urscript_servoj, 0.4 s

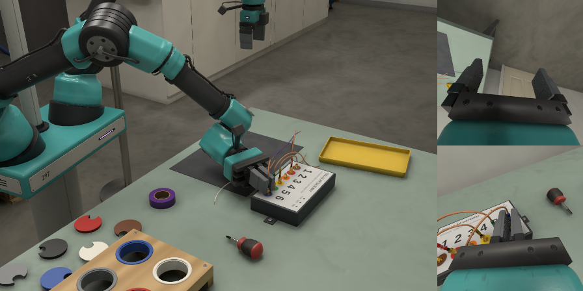R joints -16 62 82 50 -69 136, 808 -140 62, 86 -50 -12, -50 -87 0, 8. L joints 8 17 105 -24 57 5, 535 441 201, 0 0 -100, 0 100 0, 94. Camera 1147 -1067 684, -39 79 -47, 90 43 -2
servoj([-0.2728, 1.0808, 1.4365, 0.8799, -1.2078, 2.3738]) # right
rq_move(234) # right
servoj([0.1390, 0.3003, 1.8282, -0.4143, 1.0031, 0.0839]) # left
rq_move(0) # left

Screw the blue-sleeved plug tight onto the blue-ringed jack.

servoj([-0.2876, 1.1198, 1.3419, 1.0186, -1.2874, 2.3009]) # right
rq_move(255) # right
